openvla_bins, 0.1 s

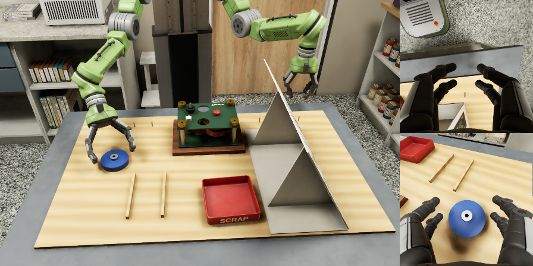R -259 58 980, 36 92 -15, -89 29 -35, 99, tips 18 -58 147, 18 57 147, -18 58 147, -18 -57 147. L 363 -150 1208, 1 79 62, 99 5 -9, 38, tips 18 27 147, 18 -27 147, -18 -27 147, -18 27 147. Base. Camera 698, -2 -79 -61

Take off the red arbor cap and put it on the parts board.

136 118 126 136 119 131 200 128 128 128 128 128 128 128 128 128 128 128 128 128 128 128 128 128 128 77 128 128 128 128 128 128 128 128 128 128 128 128 128 128 128
